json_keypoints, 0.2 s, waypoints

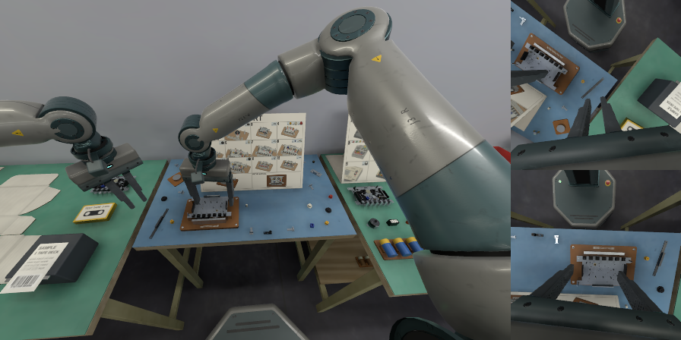R 484 111 81, -2 0 -100, 12 99 0, 105. L 458 328 140, 0 0 -100, -69 72 0, 23. Base. Camera 136 -1 559, 71 -5 -70, -7 -100 0
{"right": {"points": [486.5, 111.0, 201.3, 476.0, 49.4, 81.3, 491.3, 173.5, 81.4]}, "left": {"points": [457.8, 327.9, 260.3, 443.0, 343.9, 140.3, 472.9, 312.6, 140.2]}, "base": [0.0, 0.0, 0.000]}

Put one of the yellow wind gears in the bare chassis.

{"right": {"points": [477.9, -20.8, 204.8, 430.8, -47.7, 86.9, 490.1, 31.6, 86.6]}, "left": {"points": [457.6, 272.7, 194.6, 442.9, 288.0, 74.6, 472.8, 256.7, 74.7]}, "base": [-0.5, -0.7, 0.000]}
